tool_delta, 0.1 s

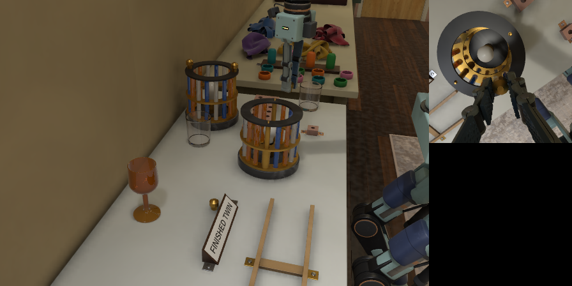R 199 416 1025, 0 100 -1, 64 1 77, 22. Base. Camera 669, 0 51 86, 100 0 0

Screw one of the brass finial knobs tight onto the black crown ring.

R535520500499500473478 B500500500
